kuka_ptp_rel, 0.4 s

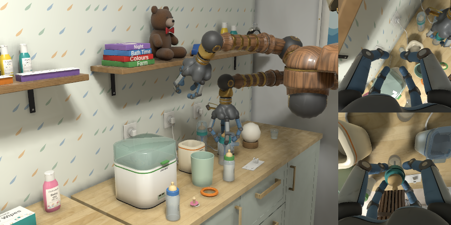R joints 19 86 -90 99 86 -91 -152, 636 53 984, 0 0 -100, -62 -79 0, 61, tips 0 -38 179, 43 0 179, 0 43 179, -44 0 179. L joints -52 106 67 134 -75 -96 4, 628 308 1268, 66 -10 -75, -9 -99 5, 50, tips 0 35 179, 35 0 179, 0 -35 179, -34 0 178. Torso joints 317. Base. Camera -605 1354 1561, 77 -59 -24, -61 -79 -2

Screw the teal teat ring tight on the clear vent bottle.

R: GRIP(50.7)
R: SET_thumb({thumb_x 0.0, thumb_y 7.7, thumb_z -1.7})
R: SET_index({index_x -5.6, index_y 0.0, index_z -2.0})
R: SET_middle({middle_x 0.0, middle_y -6.7, middle_z -1.6})
R: SET_ring({ring_x 6.1, ring_y 0.0, ring_z -1.7})
L: GRIP(50.6)
